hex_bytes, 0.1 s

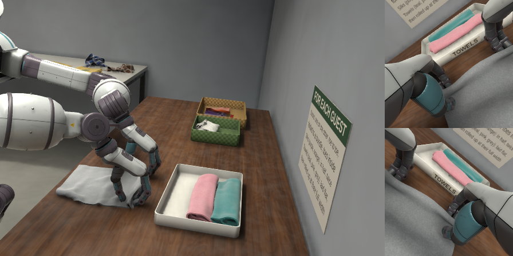R -141 582 970, -3 100 0, 100 3 2, 21, tips 22 39 151, 30 80 153, 6 81 154. L -131 583 1150, -3 100 0, -99 -3 12, 19, tips 22 -41 151, 30 -80 153, 6 -81 153. Base. Camera 1402, 3 33 94, 100 -9 0

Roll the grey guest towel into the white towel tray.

800800800800800800CB5800800800800800800800800800800800800800800800CA18008008008007F37FB800800800800800800
